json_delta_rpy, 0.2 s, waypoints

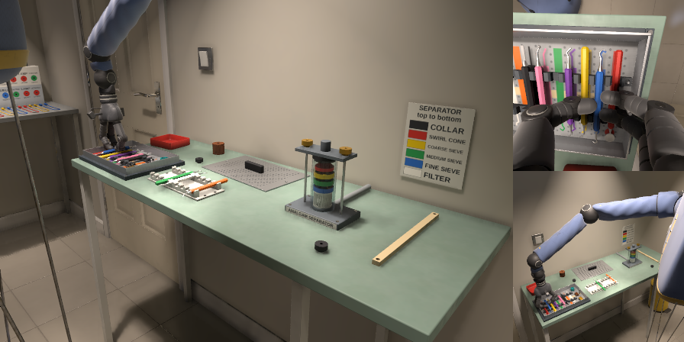R 849 49 874, -5 -6 -100, 60 80 -8, 4, tips 0 -14 159, 15 12 160, -15 12 160. Base. Camera -481 -652 1267, 94 12 -32, 13 -99 0

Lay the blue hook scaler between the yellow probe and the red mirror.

{"arm": {"position": {"x": 0.2, "y": 0.2, "z": -0.4}, "rotation": {"roll": -0.1, "pitch": 0.1, "yaw": -0.1}, "grip": 0.03, "thumb": {"thumb_x": 0.0, "thumb_y": -1.5, "thumb_z": 0.0}, "index": {"index_x": 0.0, "index_y": 0.5, "index_z": 0.0}, "middle": {"middle_x": 0.0, "middle_y": 0.5, "middle_z": 0.0}}, "base": {"forward": 0.0, "left": 0.1, "turn_left": 0.0}}
